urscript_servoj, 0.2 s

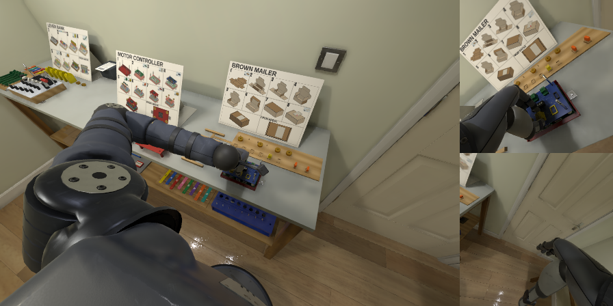R joints -8 65 54 127 79 -105 16, 357 -452 331, 0 0 -100, 100 0 0, 96, tips 15 -12 123, 21 106 124, 4 106 125, -13 107 122, -28 104 102. L joints 52 64 -83 131 23 -80 91, 428 249 60, -2 1 -100, -96 -27 2, 6, tips 15 -32 124, 16 -61 126, 7 -45 63, -10 -43 56, -22 -42 51. Torso joints 735. Base. Head 38 50. Camera 110 47 621, 50 40 -77, 62 -78 0
servoj([-0.1415, 1.1283, 0.9395, 2.2127, 1.3797, -1.8323, 0.2773]) # right
rq_move(0) # right
set_thumb([0.015, -0.012, 0.123]) # right
set_index([0.021, 0.106, 0.124]) # right
set_middle([0.004, 0.106, 0.125]) # right
set_ring([-0.013, 0.107, 0.122]) # right
set_little([-0.028, 0.104, 0.102]) # right
servoj([0.9123, 1.1107, -1.4491, 2.2873, 0.4013, -1.3959, 1.5812]) # left
rq_move(239) # left
set_thumb([0.015, -0.032, 0.124]) # left
set_index([0.016, -0.061, 0.126]) # left
set_middle([0.007, -0.045, 0.063]) # left
set_ring([-0.010, -0.043, 0.056]) # left
set_little([-0.022, -0.042, 0.051]) # left
set_torso([0.735])
set_base([0.000, 0.000, 0.0000])
set_head([0.6698, 0.8801])

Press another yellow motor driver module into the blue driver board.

servoj([-0.1417, 1.1273, 0.9401, 2.2125, 1.3796, -1.8326, 0.2765]) # right
servoj([0.9321, 1.1151, -1.4320, 2.3071, 0.4330, -1.4197, 1.5695]) # left
rq_move(232) # left
set_thumb([0.015, -0.030, 0.124]) # left
set_index([0.015, -0.062, 0.126]) # left
set_middle([0.007, -0.045, 0.062]) # left
set_ring([-0.011, -0.043, 0.056]) # left
set_base([0.000, 0.000, 0.0004])
set_head([0.6670, 0.8802])
